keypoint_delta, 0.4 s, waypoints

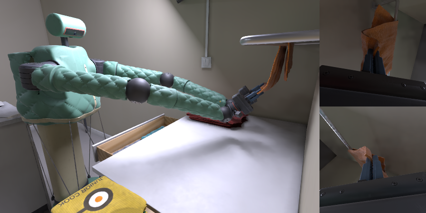R 489 207 868, 71 -64 -30, 59 77 -25, 4. L 590 207 1027, 71 -64 -30, -59 -77 25, 3. Base. Camera 1285, -1 29 96, 100 4 0

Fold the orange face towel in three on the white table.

R493496503499499500504506498 L497496503504505497498498499 B500500500
